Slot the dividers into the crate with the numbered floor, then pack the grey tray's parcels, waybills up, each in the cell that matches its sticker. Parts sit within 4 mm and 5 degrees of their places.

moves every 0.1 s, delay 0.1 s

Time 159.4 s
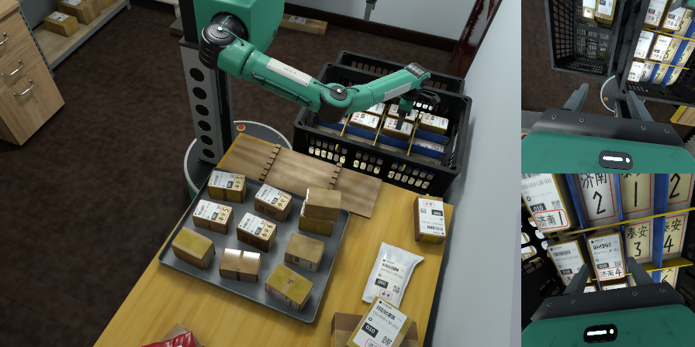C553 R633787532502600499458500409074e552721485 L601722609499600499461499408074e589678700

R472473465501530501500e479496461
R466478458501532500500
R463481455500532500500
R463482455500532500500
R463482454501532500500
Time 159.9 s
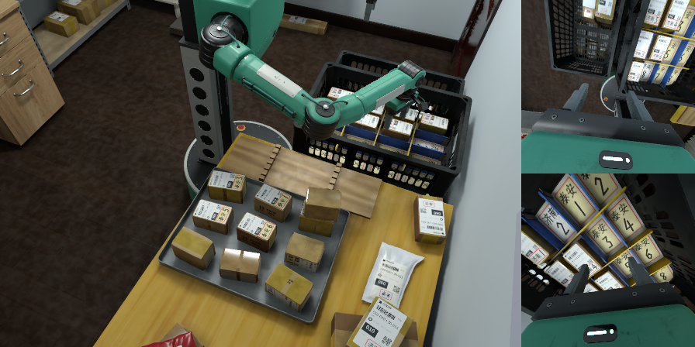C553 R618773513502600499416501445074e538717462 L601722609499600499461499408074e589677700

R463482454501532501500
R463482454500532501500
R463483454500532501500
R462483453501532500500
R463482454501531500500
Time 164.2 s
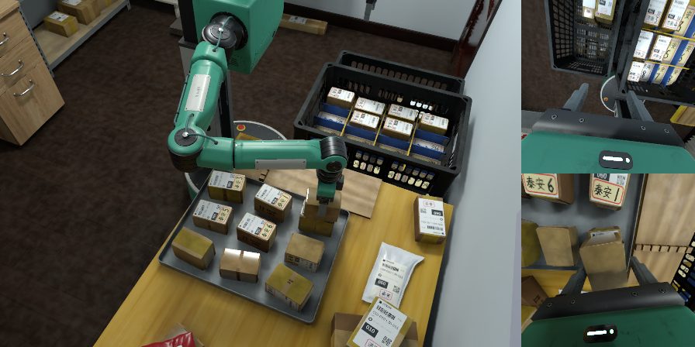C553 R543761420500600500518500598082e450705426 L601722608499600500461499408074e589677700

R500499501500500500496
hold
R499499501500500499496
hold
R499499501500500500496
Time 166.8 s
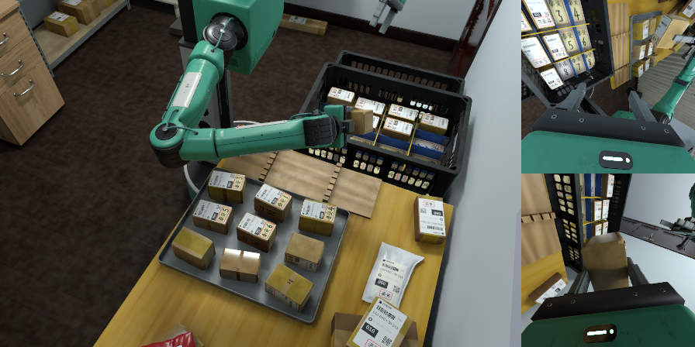C553 R564715463557546568493420560064e440703428 L594700549456574450444434451082e607680667

R518471545526501481500e512510498 L494483443480506506500
R517472543525501481500e518520498 L494484444479505506500
R514479537524500483500 L494488449480505505500
R511488529521500485500 L495495458481504504500
R507496520515500489500 L496501470484503504500
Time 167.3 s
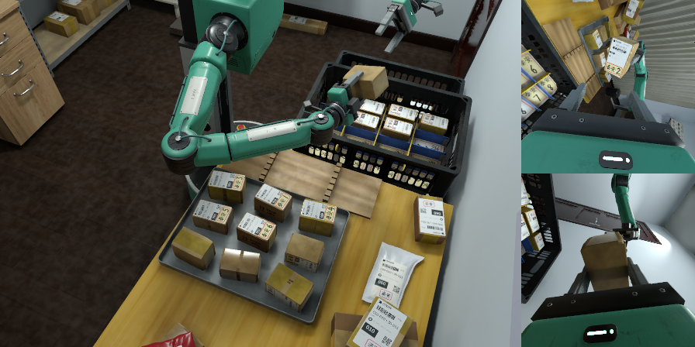C553 R573701486564489576462409518064e447711427 L591692518442547433449415486082e612692643

R503502512510500493500 L497505485489501502500
R500503507506500495500 L498505496494500501500
R499502504 L498502500
L499500501499500500500
hold
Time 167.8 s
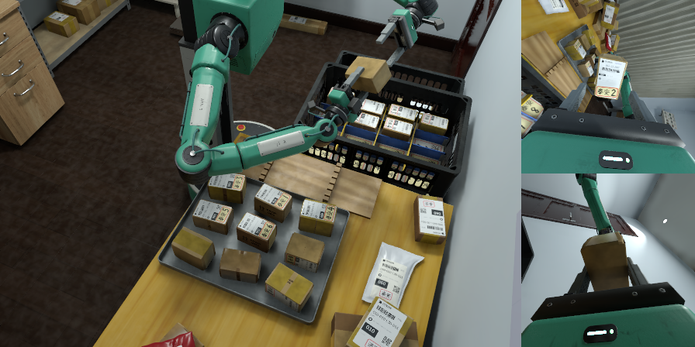C553 R576701491561467572450413503064e452722429 L590694509438532428452412502082e612703636

hold
hold
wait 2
L500499503
hold
L500499503
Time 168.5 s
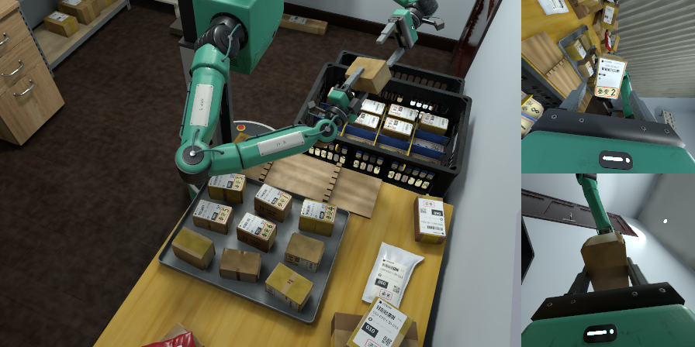C553 R576701491561467572451413503064e452722429 L591694509438532428452412503082e612704636

Le500499500
hold
hold
R501498503 L500499503 B500500498
R503498506500499500500 L502499506500499500500 B500500495
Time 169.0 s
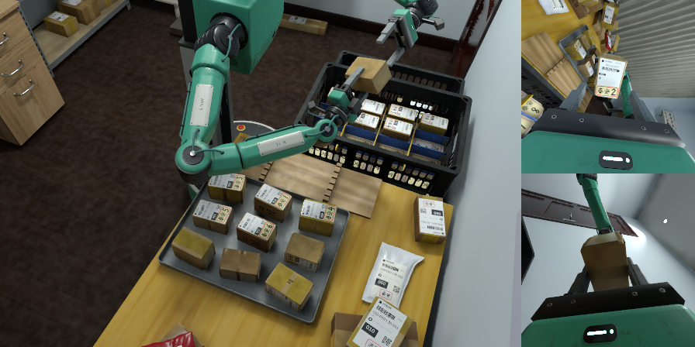C553 R576701491561468572451413503064e452722429 L591694509438532428452412503082e612703637

R506499509500498500500 L505499510500498500500 B500500491
R509499512500497500500 L507499514500497500500 B500500486
R510499514500497500500 L508499516500497500500 B500500483
R511499515500497500500 L509499517500497500500e500499517 B500500482
R512498515500496500500 L510499517500496500500e500498518 B500500481
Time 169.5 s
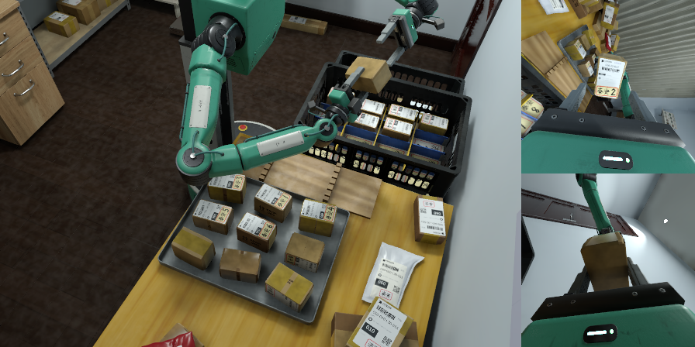C553 R576701491562468572451413503064e452725429 L591694510438532428452412503082e614704637

R512498515500496499500 L509499517500496500500e500500518 B500500481
R510499514500497500500e520505501 L508499516499497500500e499502516 B500500482
R508499512500498500500e516501501 L507499513499497500500 B500500485
R506498509500498500500 L505499510500498500500 B500500489
R503499506 L502500507 B500500494
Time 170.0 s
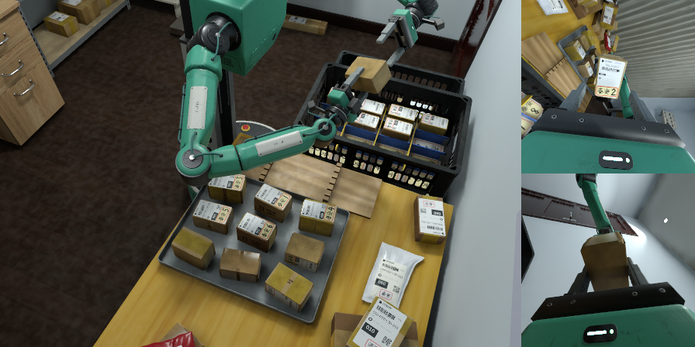C553 R576701491562468572451413503064e451728431 L591694509438531428452412503082e617703637

hold
hold
L497500499497496500500
L495500496495491500500
R499499502 L494502493492485501500
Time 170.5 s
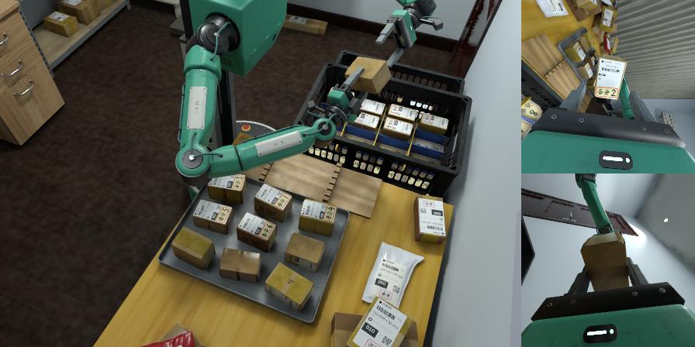C553 R576701491562468572451413503064e451728431 L590694508441530425452412503082e617704638

L492502490490481501500
L491502490490482501500e499492512
L490502489491485501500e501483506
L487505487494492501500e502483494
L485506485e501487484
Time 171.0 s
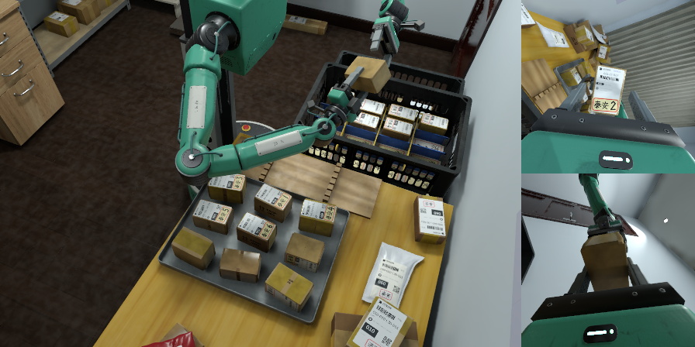C553 R575702492562468572451413503064e451728431 L585697502466515407453412503082e617700645

L486503486499499500500e501487484
L489505490
L493501496
L498500500
L499499501
